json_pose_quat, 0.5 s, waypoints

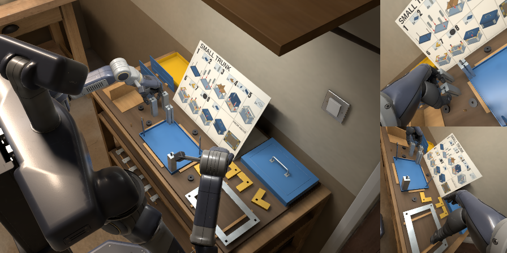R 422 -148 217, 0 0 -100, 77 64 0, 96, tips 15 -12 123, 21 106 124, 4 106 125, -13 107 122, -28 104 102. L 491 337 110, 0 0 -100, -100 1 0, 21, tips 15 -22 124, 15 -72 125, 7 -44 74, -10 -40 66, -22 -39 60. Base. Camera -33 -646 1222, 38 53 -76, 81 -59 0
{"right": {"position": [0.422, -0.148, 0.217], "rotation": [0.000, -0.422, -0.906, 0.000], "gripper": 0.096, "thumb": [0.015, -0.012, 0.123], "index": [0.021, 0.106, 0.124], "middle": [0.004, 0.106, 0.125], "ring": [-0.013, 0.107, 0.122], "little": [-0.028, 0.104, 0.102]}, "left": {"position": [0.491, 0.337, 0.110], "rotation": [0.001, 0.704, -0.711, -0.002], "gripper": 0.021, "thumb": [0.015, -0.022, 0.124], "index": [0.015, -0.072, 0.125], "middle": [0.007, -0.044, 0.074], "ring": [-0.010, -0.040, 0.066], "little": [-0.022, -0.039, 0.060]}, "base": [0.000, 0.000, 0.000]}

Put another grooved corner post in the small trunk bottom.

{"left": {"position": [0.491, 0.337, 0.105], "gripper": 0.016, "thumb": [0.015, -0.026, 0.124], "index": [0.015, -0.068, 0.125], "middle": [0.006, -0.044, 0.074], "little": [-0.021, -0.039, 0.059]}}
